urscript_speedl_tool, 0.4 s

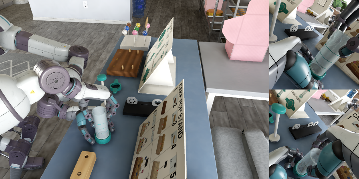R -137 533 550, 1 100 3, 91 -2 41, 45, tips 22 24 153, 34 89 154, 9 89 154. L -145 649 559, 58 48 -66, -76 0 -65, 49, tips 21 -11 154, 22 -106 155, 8 -54 93. Base. Camera 667, -1 61 80, 100 1 0

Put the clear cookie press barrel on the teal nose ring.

speedl(in_tool([0.000, -0.001, 0.001, 0.00, 0.00, 0.00]), a=5) # right
rq_move(191) # right
set_thumb([0.000, 0.000, 0.000]) # right
set_index([0.000, 0.000, 0.000]) # right
set_middle([0.000, 0.000, 0.000]) # right
speedl(in_tool([0.001, 0.001, 0.012, 0.00, 0.00, 0.00]), a=5) # left
rq_move(160) # left
set_thumb([0.000, -0.005, 0.000]) # left
set_index([0.000, 0.006, -0.001]) # left
set_middle([0.001, 0.000, -0.001]) # left
set_base([0.000, 0.000, 0.000])
